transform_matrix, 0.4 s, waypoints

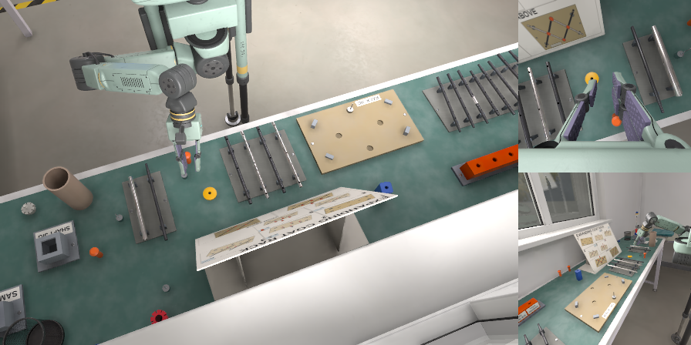R 592 -146 138, 49 -12 -86, -27 -96 -2, 25. Base. Camera 1077 -114 1094, -39 14 -91, 30 95 2
matrix: 0.831 -0.267 0.488 0.592 -0.241 -0.964 -0.117 -0.146 0.502 -0.020 -0.865 0.138; gripper: 0.025
base: 0.000 0.000 0.000

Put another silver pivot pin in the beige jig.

matrix: 0.711 -0.570 0.412 0.621 -0.498 -0.822 -0.277 -0.300 0.497 -0.008 -0.868 0.136; gripper: 0.028
